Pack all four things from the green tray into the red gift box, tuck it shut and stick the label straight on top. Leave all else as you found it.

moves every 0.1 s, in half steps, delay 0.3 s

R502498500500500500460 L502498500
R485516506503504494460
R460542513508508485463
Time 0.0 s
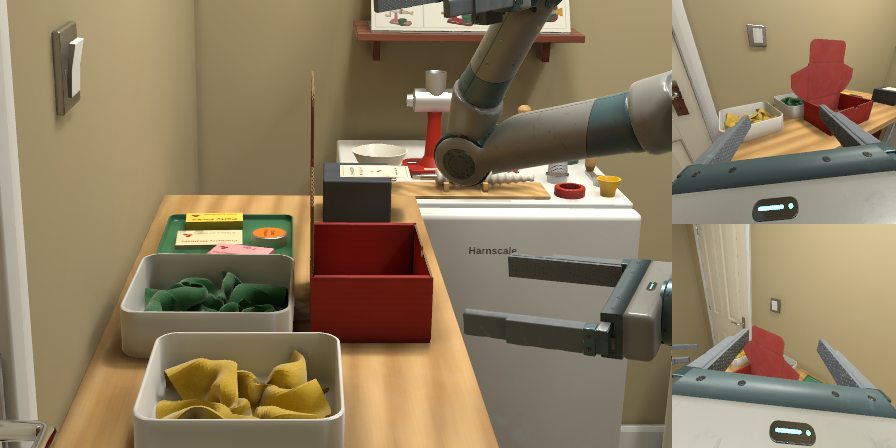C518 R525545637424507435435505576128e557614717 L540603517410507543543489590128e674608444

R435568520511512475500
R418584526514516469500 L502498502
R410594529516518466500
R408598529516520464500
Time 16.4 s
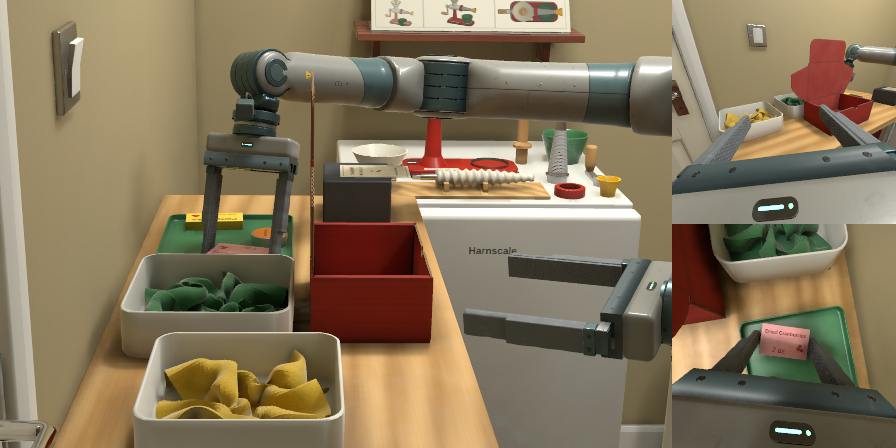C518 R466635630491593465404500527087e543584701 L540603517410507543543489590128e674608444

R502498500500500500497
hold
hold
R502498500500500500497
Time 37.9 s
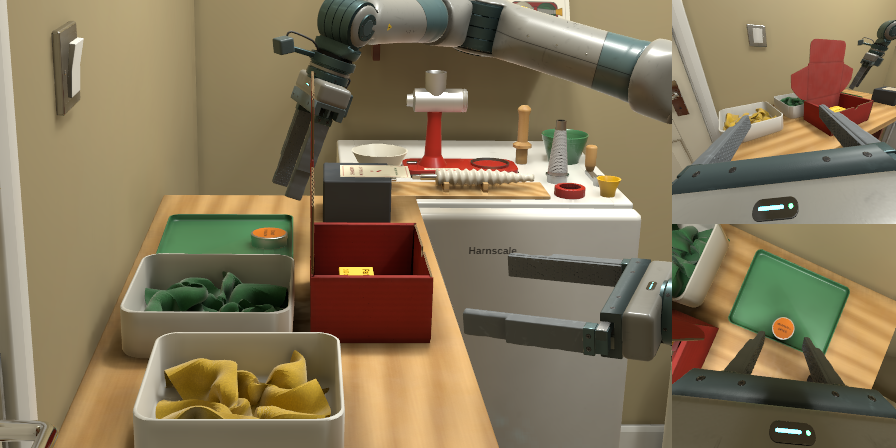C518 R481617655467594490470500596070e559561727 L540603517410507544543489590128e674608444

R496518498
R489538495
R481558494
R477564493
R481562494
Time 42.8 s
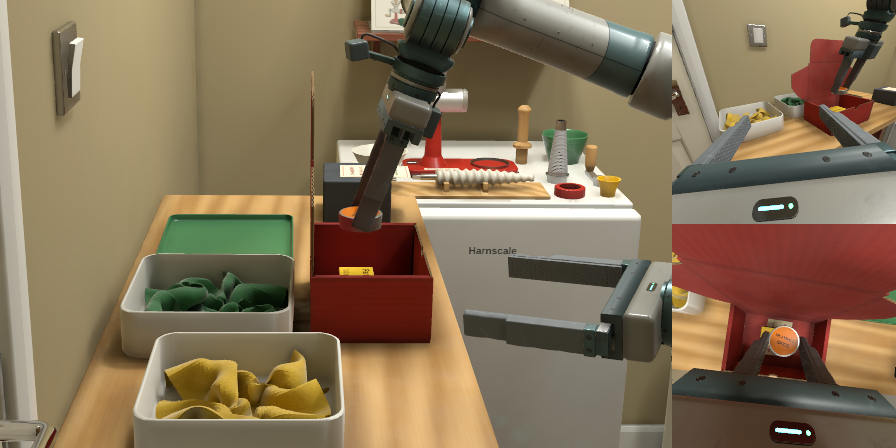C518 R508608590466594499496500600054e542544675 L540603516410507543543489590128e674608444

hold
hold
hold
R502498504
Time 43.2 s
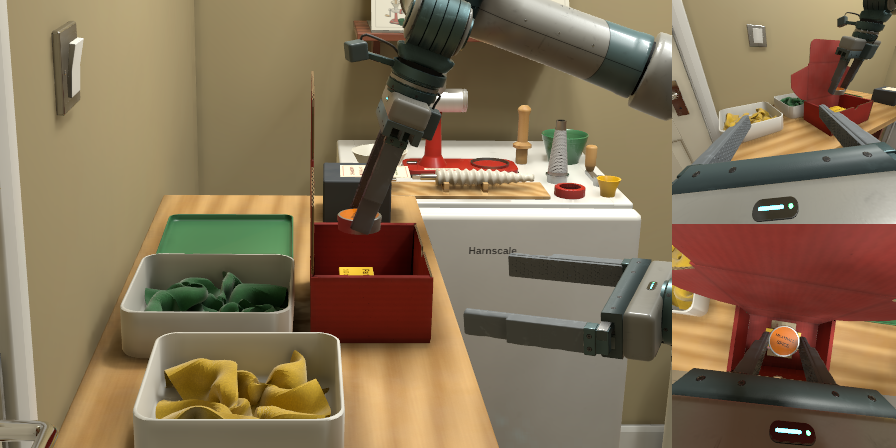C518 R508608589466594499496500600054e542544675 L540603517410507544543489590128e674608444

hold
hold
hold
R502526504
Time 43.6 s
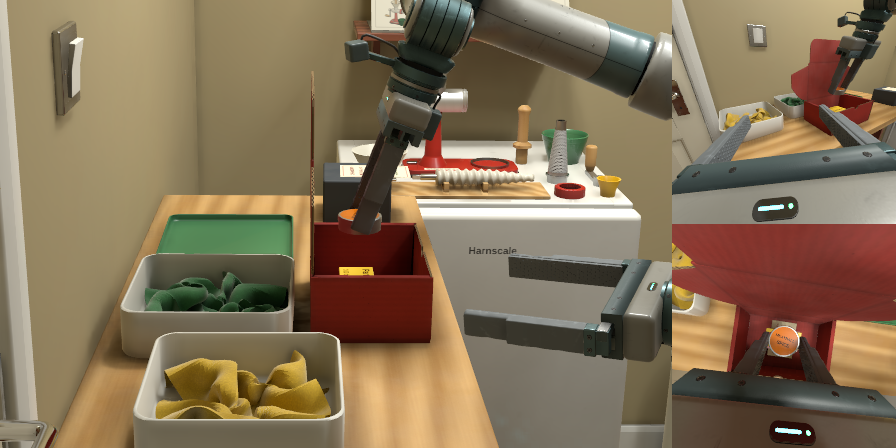C518 R508608589466594499496500600054e542544675 L540603517410507544543489590128e674608444

R502554504
R502572504
R500572502
R502560502
R502548502
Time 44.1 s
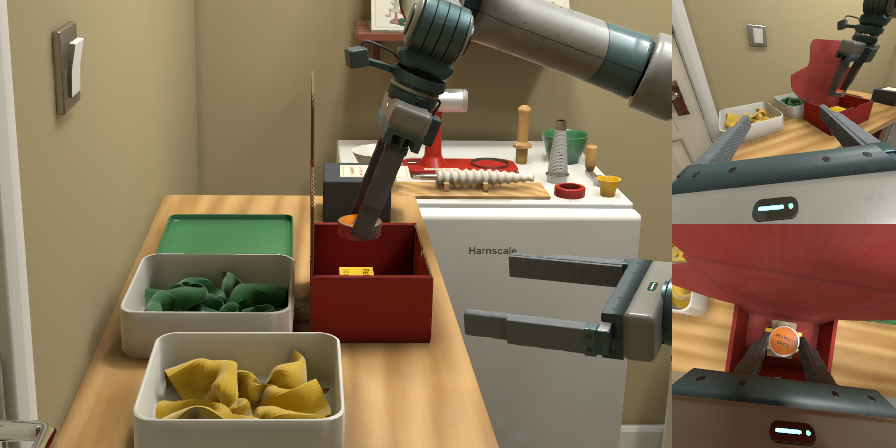C518 R508614590466594499496500600054e541548675 L541603517410507544543489590128e674608444

R504530502
R502514502500500500515
Re500496498
hold
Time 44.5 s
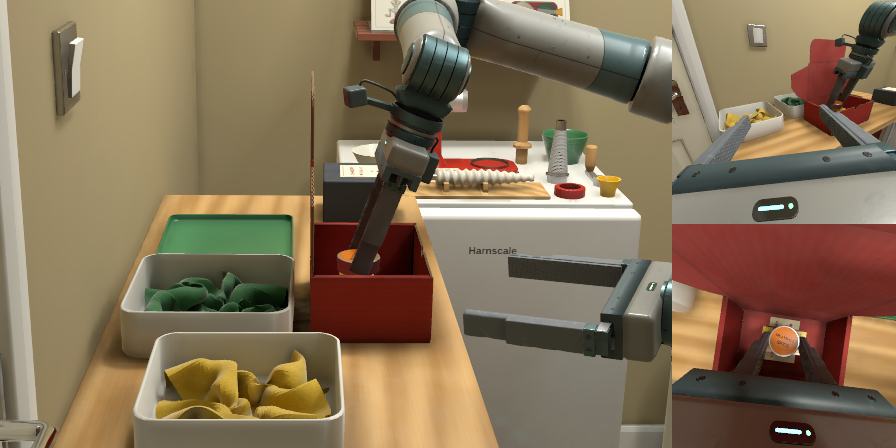C518 R508625590466594499496500600054e539553675 L540603517410507544543489590128e674608444

hold
R502494502
R500476502
R500454502
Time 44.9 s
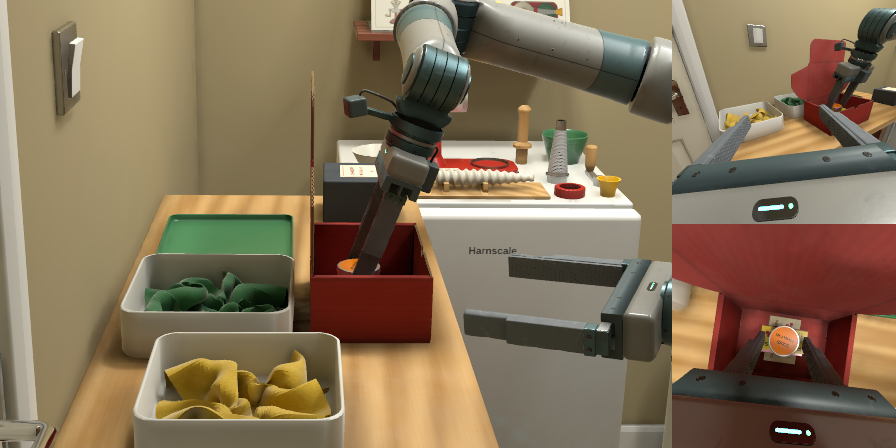C518 R508625589466594499496500600069e539553675 L540603517410507544543489590128e674608444

R502428502
R504414502
R502420502
R502436502
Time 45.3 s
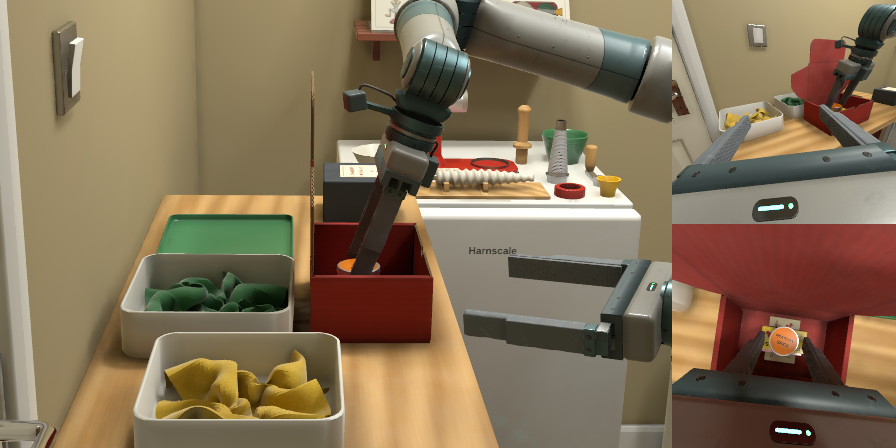C518 R508619589466594499496500600069e540550675 L540603517410507544543489590128e674608444

R500462502
R502482502
hold
hold
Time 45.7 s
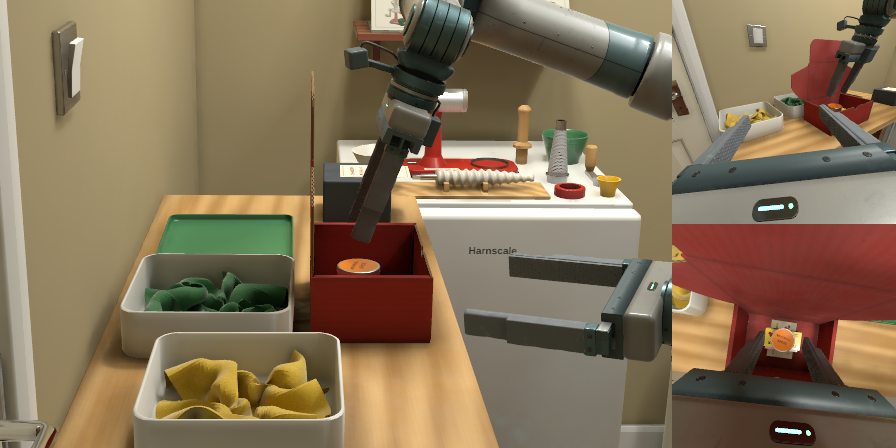C518 R508608589466594499496500600069e542544675 L540603517410507544543489590128e674608444

B500501499
B500509493
B501524482
B502540470
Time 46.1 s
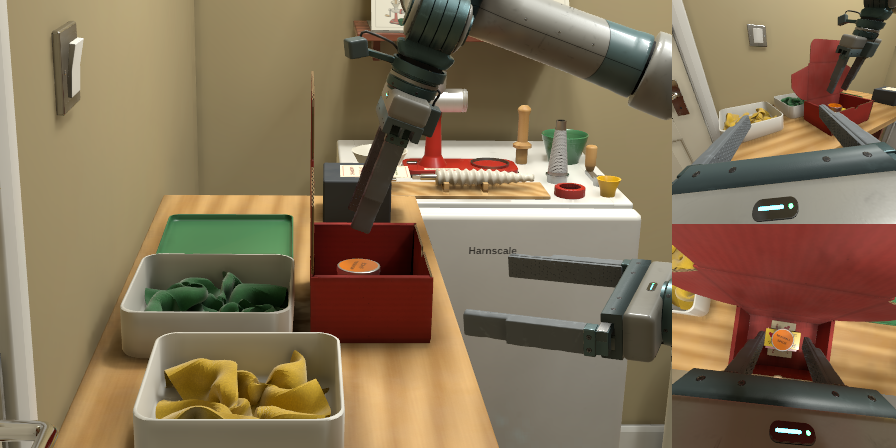C518 R508607590466594499496500600069e542544675 L540603517410507544543489590128e674608444

B502550462
B502552461
B502547465
B502534474
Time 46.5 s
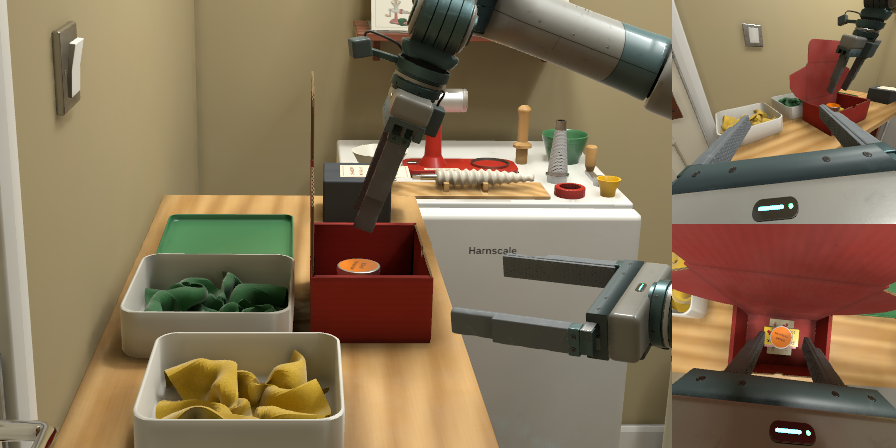C518 R511607589466594502506500600069e551544671 L537603513415507552551489585128e665608431

B501517486
hold
hold
hold
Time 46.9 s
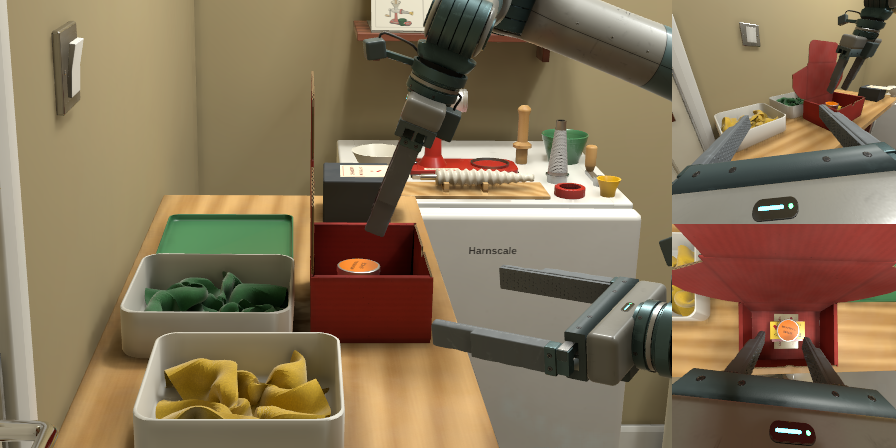C518 R513607587466594505512500599069e561544667 L534603510418507557556489582128e654608418

hold
hold
hold
hold
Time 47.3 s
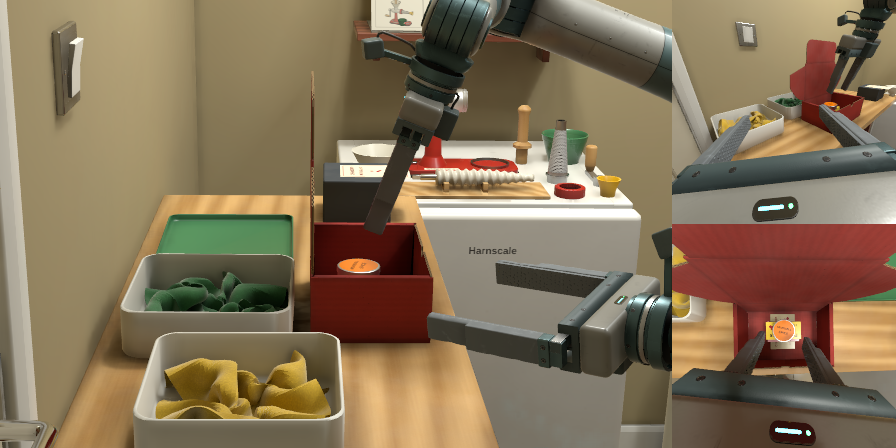C518 R513607588466594504512500599069e561544667 L534603511418507557556490582128e654608418

hold
hold
hold
R501498518502484498460 L494498504504494490460
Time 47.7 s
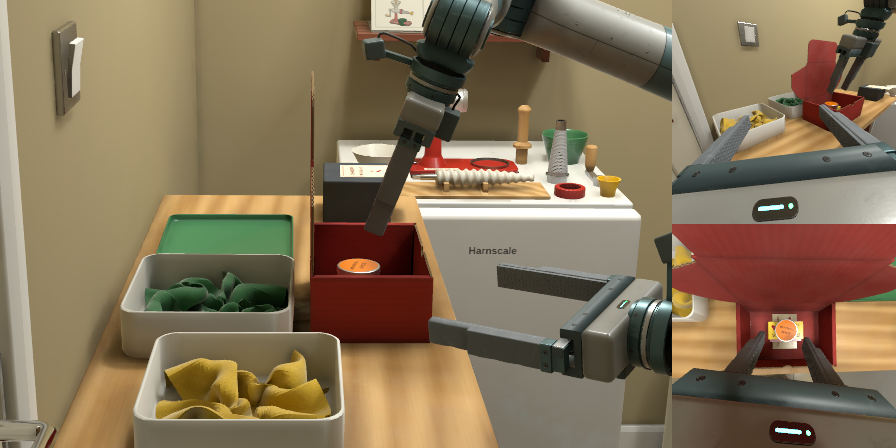C518 R513607588466594504512500599069e561544667 L534603511418507557556489582128e654608418

R499500538504466496500 L484498509509488480460
R498500556504450496500 L473496517519480463460
R498500566504442494500 L463498523524472451460
R497498570504440494500 L455496528530468441460
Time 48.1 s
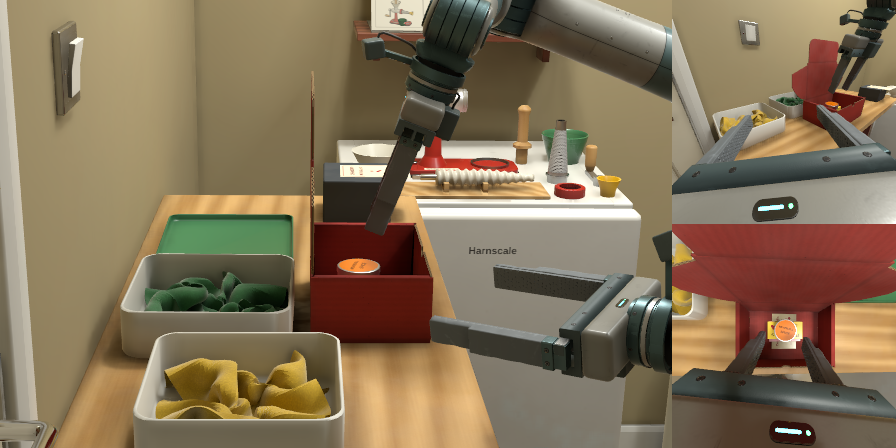C518 R513607591467594502501498600029e561545670 L533603511417511554552483584086e653608419

R497498570506440494500 L453498528532464435479
R495494572506440494500 L453498528533462431500
R493492574506438494500 L455498528533462431500
R491490578506438494500 L457498530533462431500
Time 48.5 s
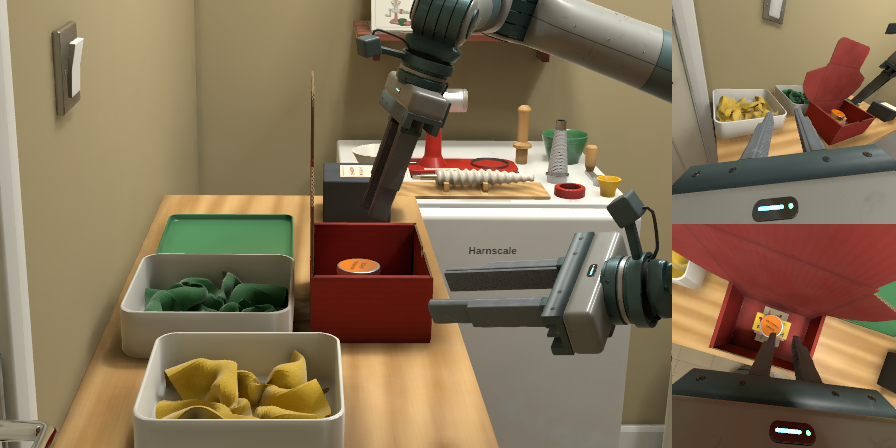C518 R512608601470595495471496596029e565549683 L526603515415528544530458585029e637610425

R489488582506438494500e528514551 L459498530531462431500
R485482587506438494500 L459498532531462431500
R481476593506440494500 L461496531531462431500
R476472595506440494500 L461496531533462431500
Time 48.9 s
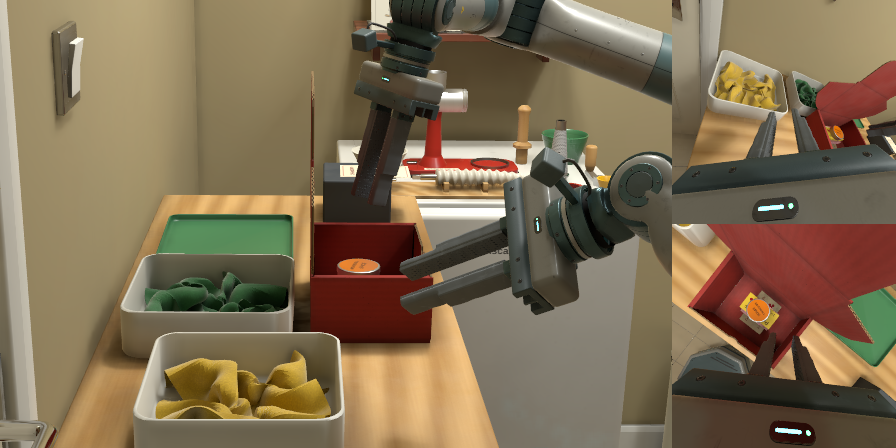C518 R510606613477597488439495579029e570553693 L517603519423553534490436576029e615605435

R469468593506438494500 L463494531534462433500
R463466581506438494500 L463494533534462433500
R456466568506438496500 L463492535534462433500
R454466548506438496500 L463490535534462433500
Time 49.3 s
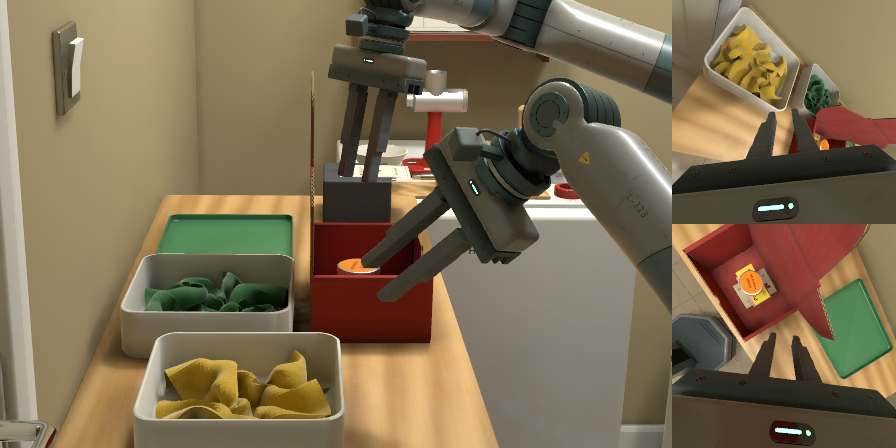C518 R506602629486598485415496553029e574554699 L510603524442575532448436556029e598597449

R449468532506440496500 L465488535534462433500
R450470514506444496500 L465488535532462433500
R454474502506450496500 L465486537532462433500
R470482497506466498500 L465484535532464437500
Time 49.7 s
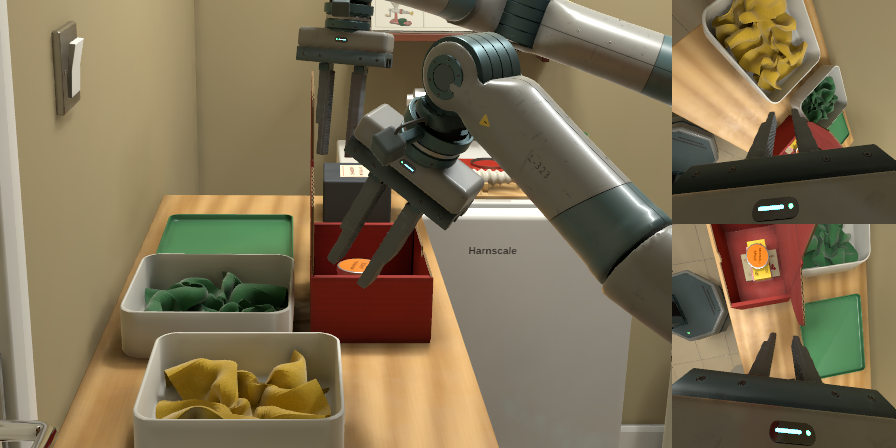C518 R497596640496599484401499515029e571554695 L503602531470587540413458526029e586589464

L469484531528468445500
L477488523520474457500
L487492517513482471500
L494494508507490486500
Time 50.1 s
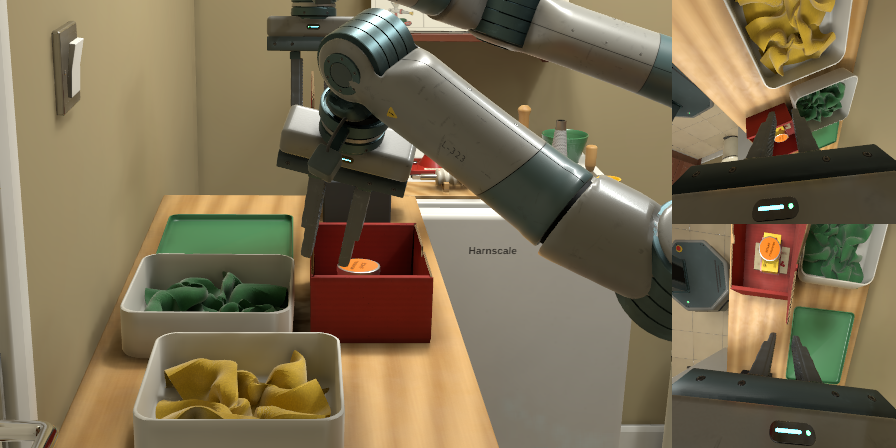C518 R491594639501599486400500496029e565551684 L496599537493585552401490503029e577580481

L500498502
L502498498
hold
L504498498500500500500
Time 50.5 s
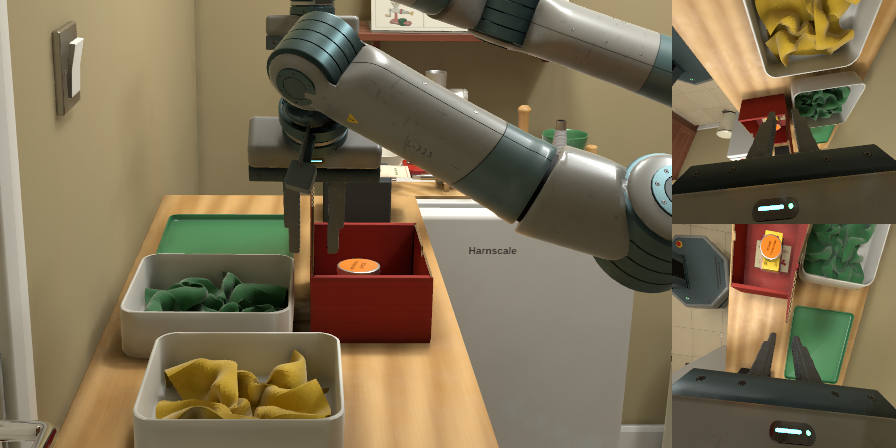C518 R491594640500599486400500496029e565551684 L495599539498583556400500497029e575575489

hold
hold
hold
hold
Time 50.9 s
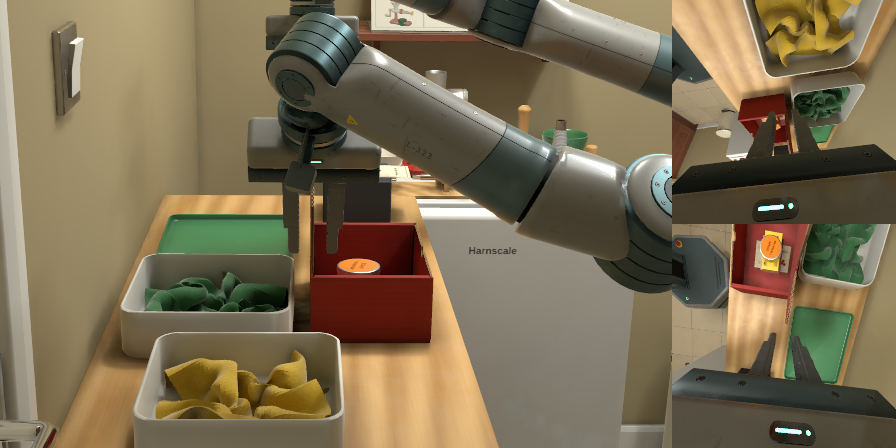C518 R491594640500599486400500496029e565551684 L495599539498583556400500497029e575575489

R504498498
R504498496 L506496498
R504498494 L508496498
hold
R504496496
hold
L504498498
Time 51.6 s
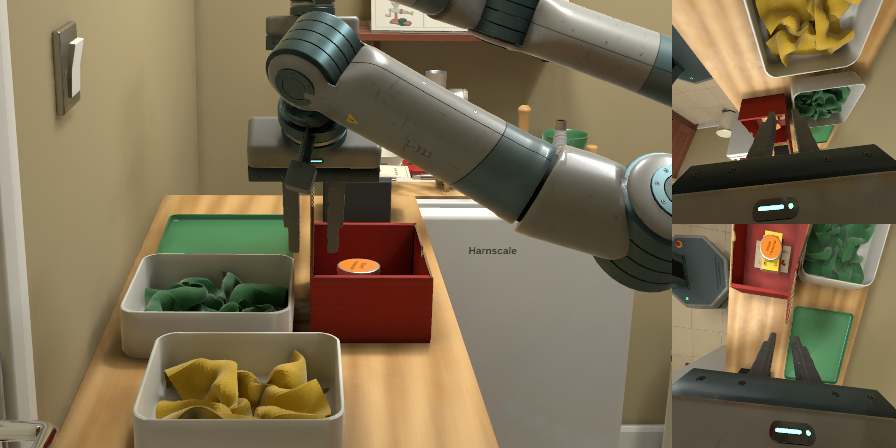C518 R491594639500599486400500496029e565551684 L495599539498583556400500497029e575575488

hold
R504498494 L504500502
R505502480 L503502518
R505508462500502500500 L499506534
R506510448 L500510548
R504512444 L500512554
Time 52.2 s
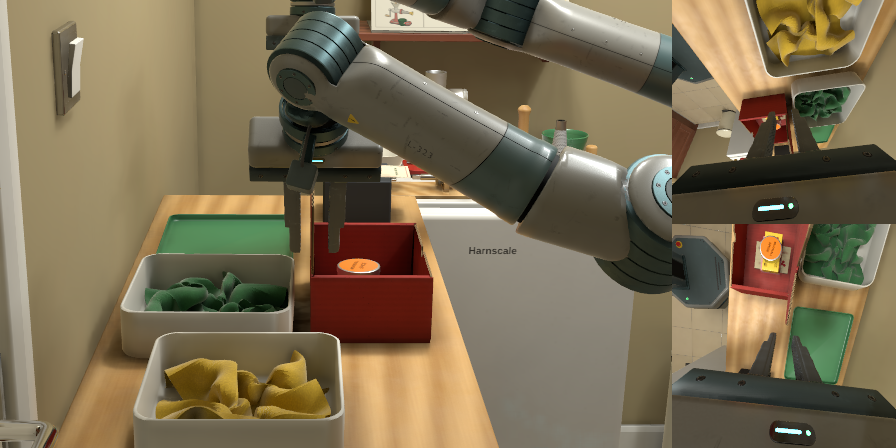C518 R491594638500599486400500496029e565551684 L495599539498583556400500497029e575575489

R504510448 L502512552
R504508458 L503508540
R505502474 L505504524
hold
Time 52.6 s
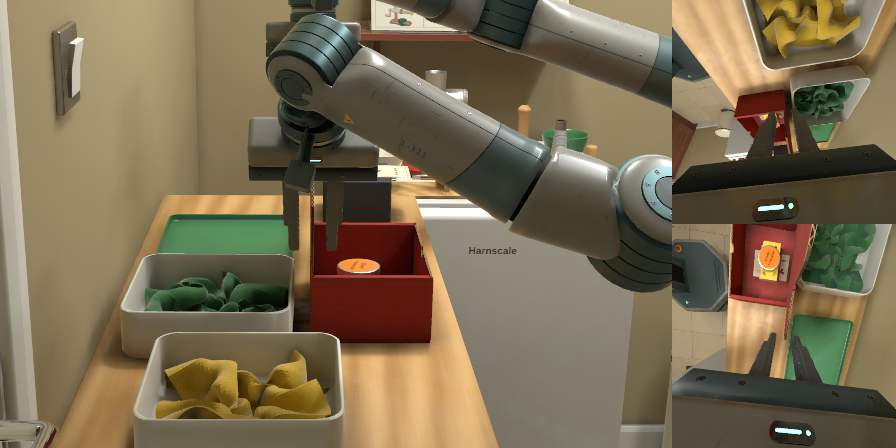C518 R492596630500599486400500497029e563552680 L494601548498583556400500497029e573577493

hold
hold
R502498498500500500470 L504498498500500500471
hold
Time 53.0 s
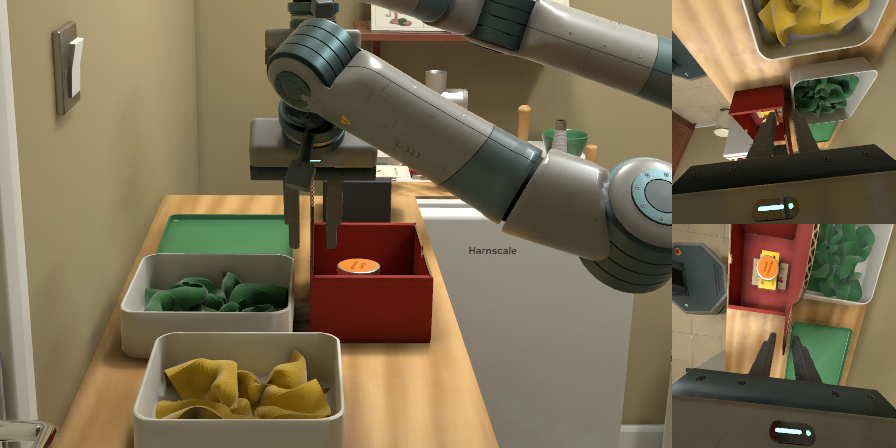C518 R492597627500599486400500497029e563552679 L495602551498583556400500497029e573578495

hold
hold
L504498500
hold
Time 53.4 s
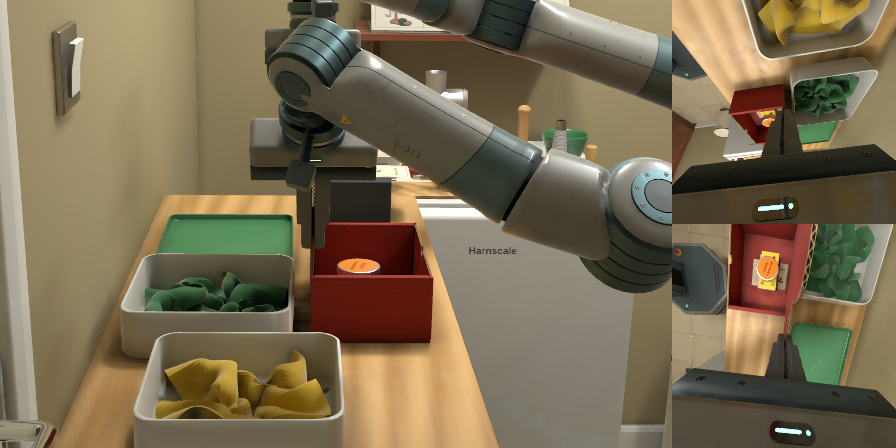C518 R492597627500599486400500497002e562552679 L494602551498583556400500497002e573578495

hold
R508498498500510500500 L508498500500492500500
R514498497500520500500e504492506 L514498499500480500500
R520498497500534500500e509494516 L520498501500466500500
R524498495500542500500 L526498503500458500500
R526498493500548500500 L528498505500454500500
R526498493500550500500 L528498507500452500500
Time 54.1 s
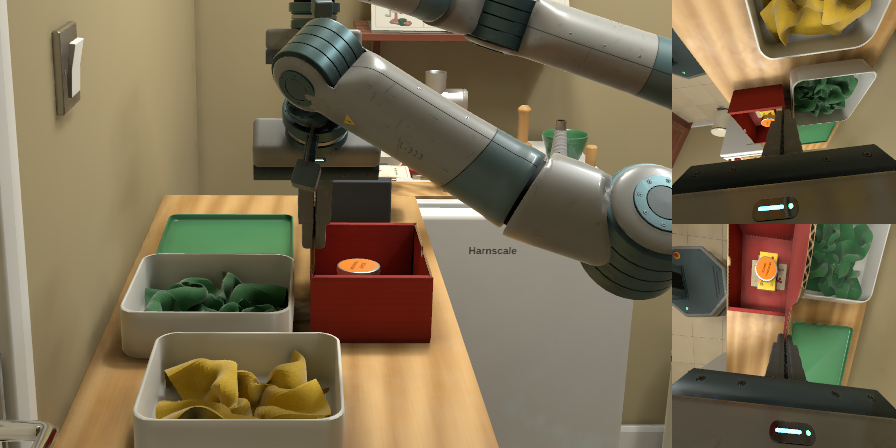C518 R493597627499599486400500504002e564551681 L495602551494583555401500490002e574582490

R526498491500550500500 L526498509500452500500
R524498489500550500500 L524498509502450500500
R524498487500550498500 L522498511502450498500e511514476
R523498485500550498500 L523498513500450498500e507510486
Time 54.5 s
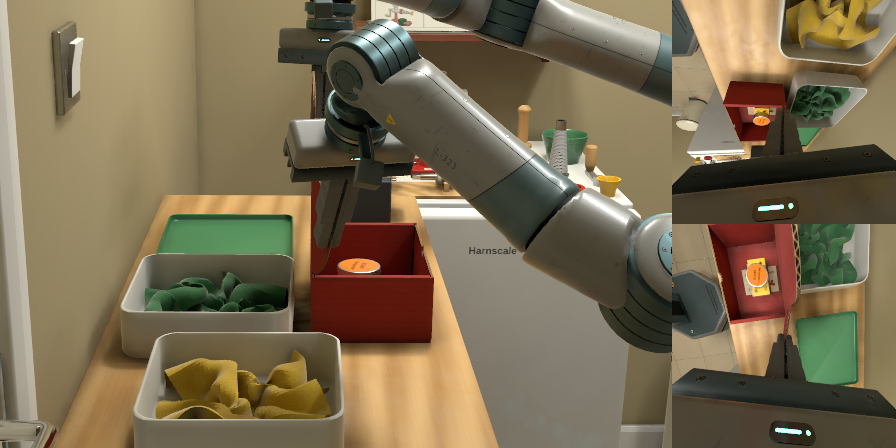C518 R497597626495599487405499531002e566551686 L499602552479583552407499463002e578590481

R521498485500550498500 L523498515500452498500
R521498483500550500500 L521498515500452500500
R519498481500550500500 L519498517500452500500
R519498481500550500500 L519498517500450500500
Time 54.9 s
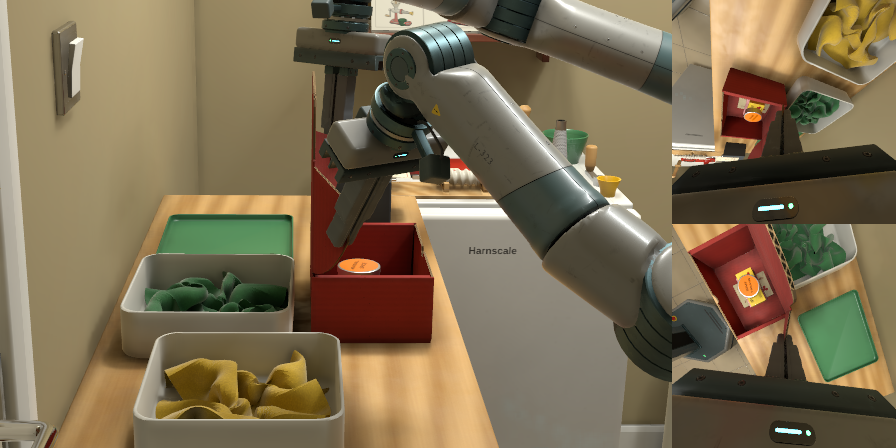C518 R500597624492599488418500557002e568550688 L503602554465583544422500438002e580592477

R517498479500550500500 L517498519500450500500
R515498479500550500500e495486484 L515498521500450498500
R515498477500550498500e495482480 L513498522500452498500
R513498477500550498500 L511498522500452498500
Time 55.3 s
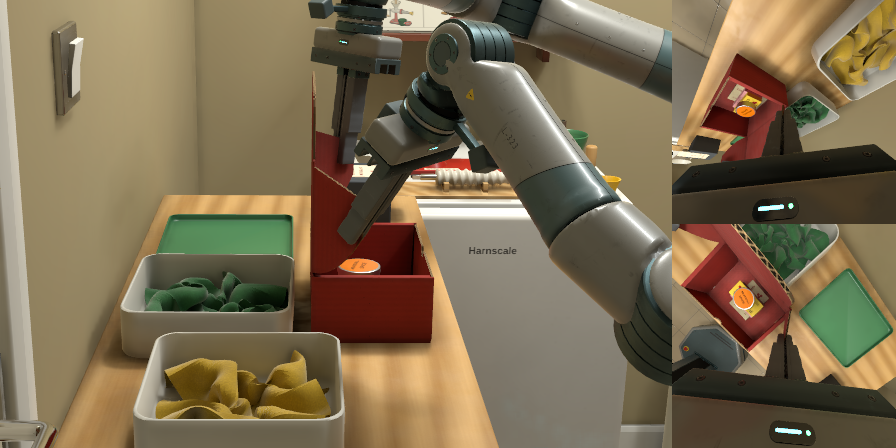C518 R503597622488599491438500579002e568548688 L506602557453583532443499418002e579593479

R511498476500548500500 L511498522500452500500e482478549
R511500476500548502500 L509498522500452502500e485462537
R511500478500544504500 L509500520500456504500e489454526
R513504479498540508500 L509502518500460508500e491458524
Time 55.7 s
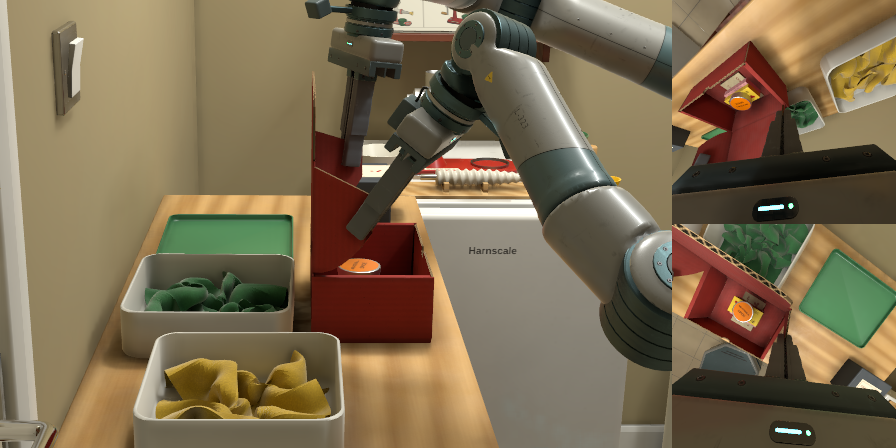C518 R505597618487599495468500595002e568545685 L507602561446583515473500404002e576590486

R515506481499534514500 L511506516503468514500e495476516
R517510485499528520500e502498502 L515508513503472520500e496482508
R522514489497520526500e513504522 L516512509501480526500e502488494
R524518491497514532500e511504518 L516516505501486532500e504502488
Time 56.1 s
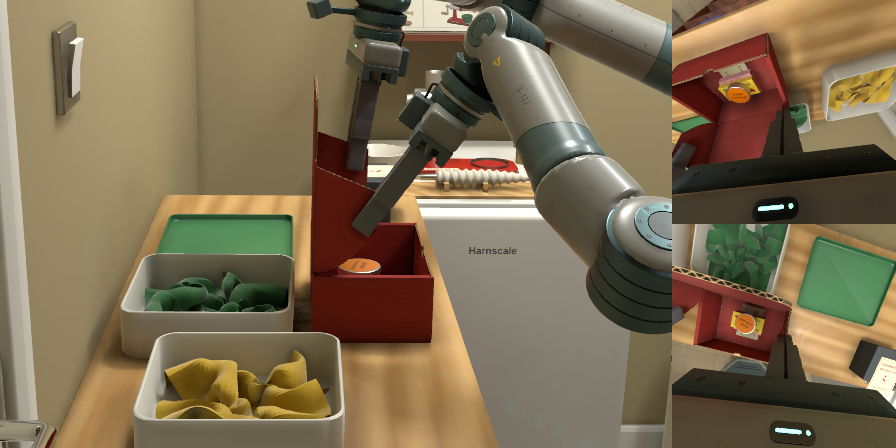C518 R507597615481598499492500600002e568542684 L509602565440580501497500400002e574583491

R526522495499506538500 L518520501501494538500e507522480
R526526499500500542500 L520524499500500542500
R526530501502496546500 L520528497498504544500
R524532501502496546500 L518528497498506546500
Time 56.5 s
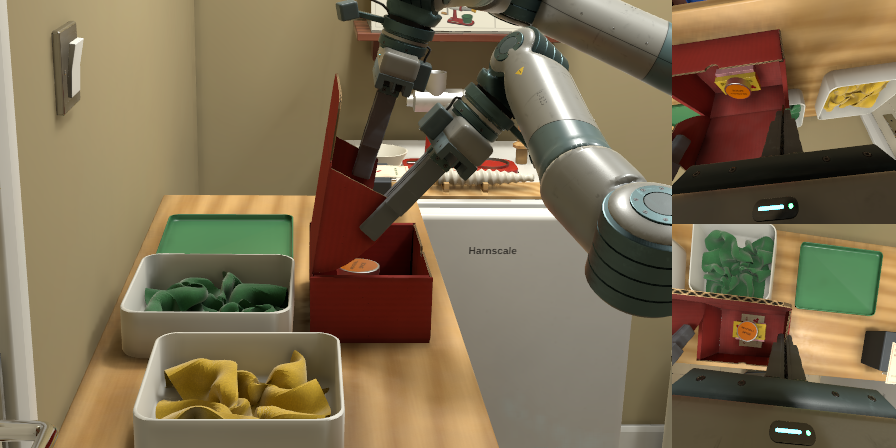C518 R509600613466594500502501600002e572543690 L510605566429570495507501400002e574583489

R522530501501494540500 L514526497497506540500
R518526501503494534500 L512522496497506534500
R512516500503496520500
L506506498498502510500
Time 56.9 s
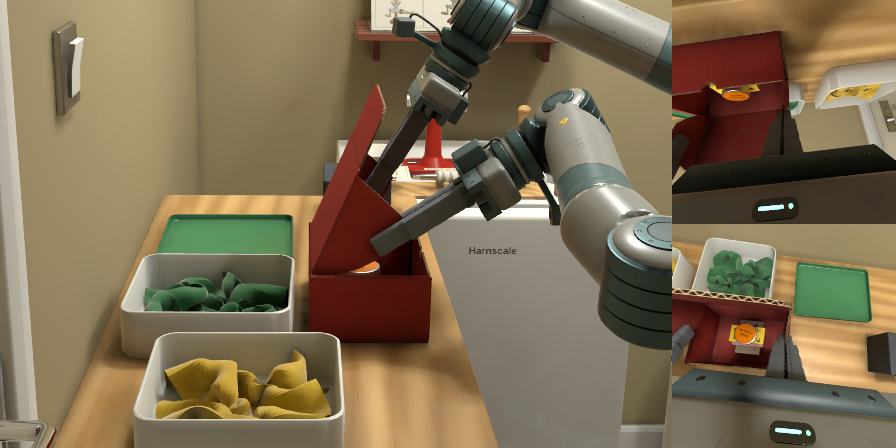C518 R514606614440580499499501600002e575547697 L513610566411546496505501400002e577591485

hold
hold
L504498500
hold
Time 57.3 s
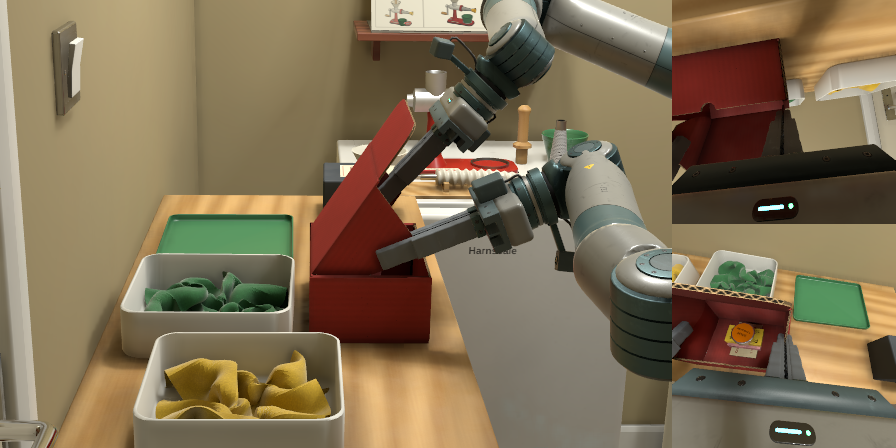C518 R515608614433574498497500600002e575549698 L514612565407538497503500400002e577595483

R502498498500500500500
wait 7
R502498498500500500518
hold
hold
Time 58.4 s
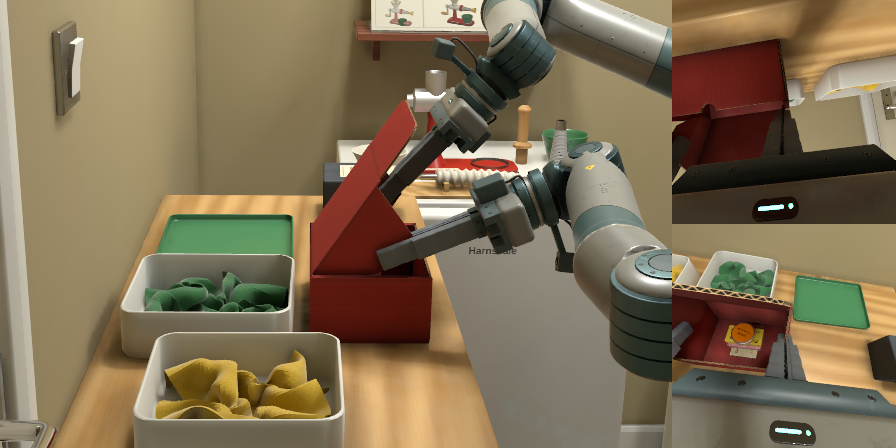C518 R515608614433574498497500600002e575549698 L514612565407538497503500400002e577595483

hold
R508492500
R524474499502500500500
R542452502502496498500
R556428512504484494500
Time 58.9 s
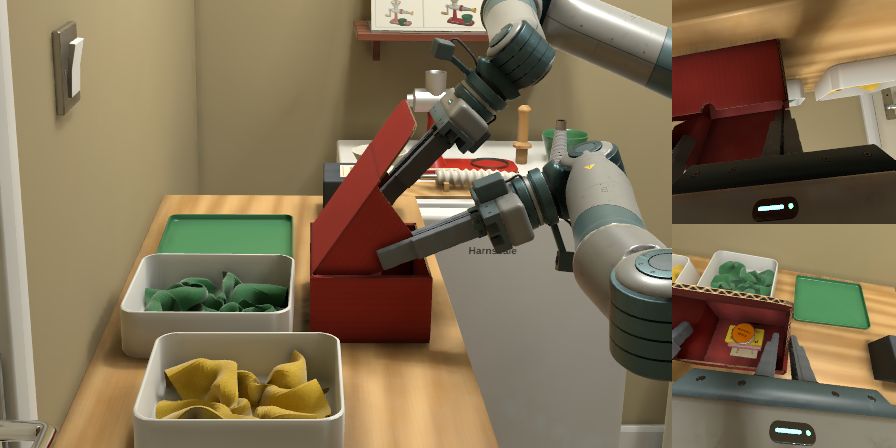C518 R515607614433574498497500600020e575549698 L514612566407538497503500400002e577595483

R563410524506470490500
R559400532507454486500e577478573
R549398532509442482540e577486571
R529404519509434478540e556490548
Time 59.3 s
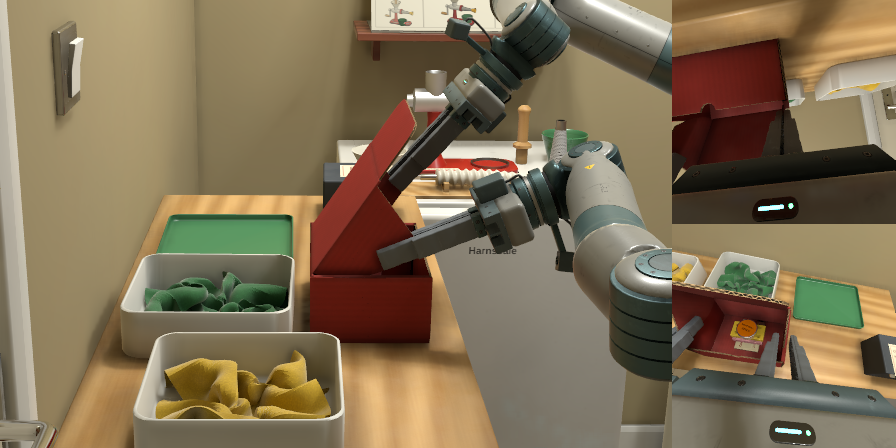C518 R523598616435576494490499599020e580545703 L514612566407538497503500400002e577595483

R508414502509430478540
R485426481511428478526
R471434465511428478500
R460444455511428478500
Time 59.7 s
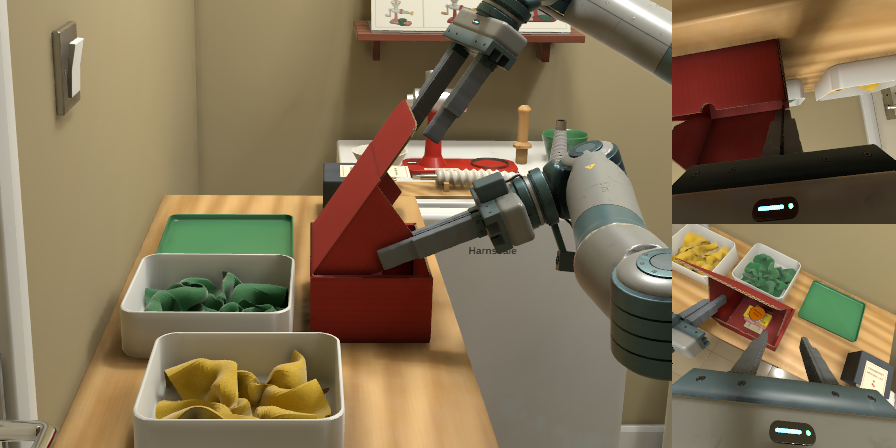C518 R528580620452584476451497587086e591543713 L514612566408538497503500400002e577595483

R454450448511430478500
R450462442511430480500
R446474434509430480500
R439494424509430480500
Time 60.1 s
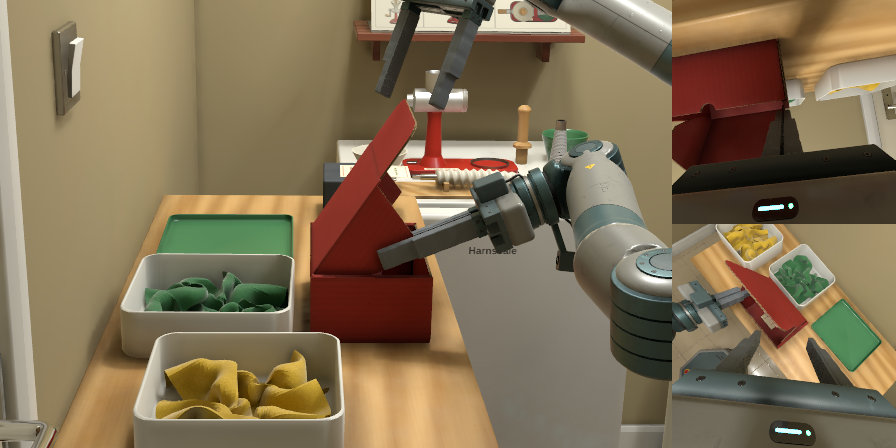C518 R521571613476591467420501560086e583540703 L514612566408538497503499400002e577595483

R437512416509432480500
R439526414509436482500
R443532416509442484500
R465536433508456490500
